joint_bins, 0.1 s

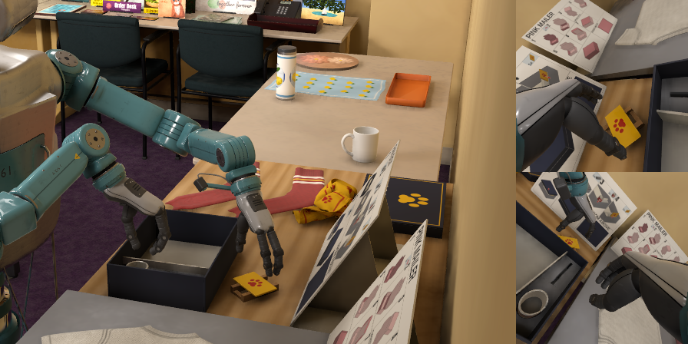R joints 80 25 -71 119 41 -97 71, 491 -44 158, 0 0 -100, 99 17 0, 24, tips 15 28 124, 21 66 125, 4 66 125. L joints 68 26 -54 78 52 -65 9, 644 132 79, 0 0 -100, -86 51 0, 96, tips 15 11 123, 22 -105 124, 4 -105 125. Torso joints 241. Base. Camera 1230 -1196 865, -37 85 -38, 91 41 2

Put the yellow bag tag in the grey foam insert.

128 128 128 128 128 128 128 62 128 128 128 128 128 128 128 128 128 124 127 127 125 126 133 126 255 128 128 128 128 128 128 128 128 128 128 128 128 128
